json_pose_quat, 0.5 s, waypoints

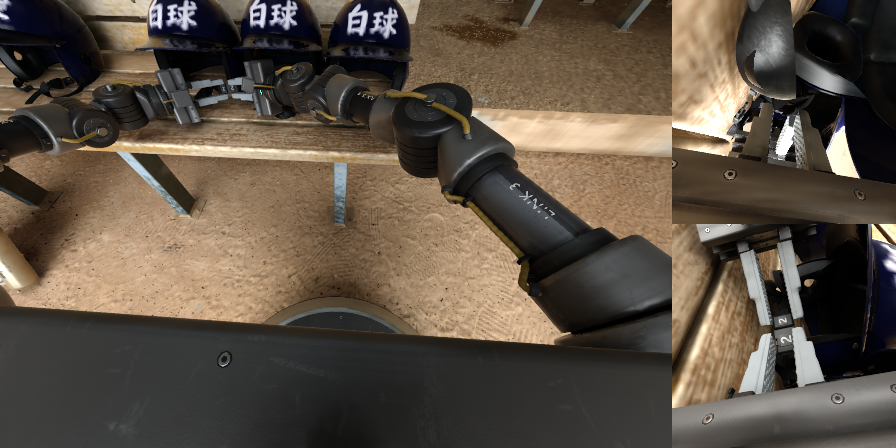R 704 296 52, 37 90 -24, 36 10 93, 19. L 699 336 50, 64 -75 -15, 36 12 92, 22. Head 4 59. Camera 118 5 395, 51 3 -86, 7 -100 0
{"right": {"position": [0.704, 0.296, 0.052], "rotation": [0.027, 0.264, 0.743, 0.615], "gripper": 0.019}, "left": {"position": [0.699, 0.336, 0.050], "rotation": [0.641, 0.654, 0.387, 0.113], "gripper": 0.022}, "head": [0.067, 1.029]}

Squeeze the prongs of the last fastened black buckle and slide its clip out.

{"right": {"position": [0.700, 0.297, 0.054], "rotation": [0.028, 0.264, 0.742, 0.615], "gripper": 0.029}, "left": {"position": [0.699, 0.336, 0.051], "rotation": [0.642, 0.653, 0.385, 0.112], "gripper": 0.000}}
